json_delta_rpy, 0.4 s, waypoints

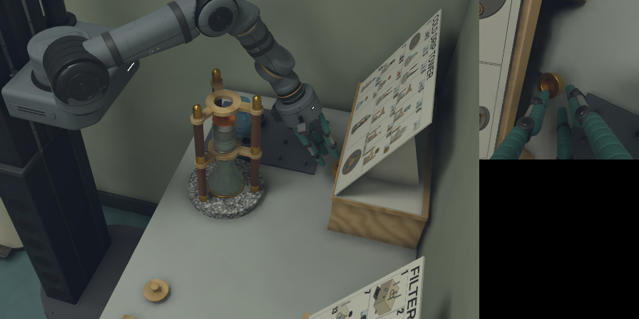R 635 190 834, 50 1 -86, -42 -87 -26, 32. Camera 726 -842 1852, -21 67 -72, 95 30 0

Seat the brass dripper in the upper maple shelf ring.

{"arm": {"position": {"x": 19.8, "y": 1.2, "z": -35.7}, "rotation": {"roll": 0.0, "pitch": 0.0, "yaw": -0.1}}}
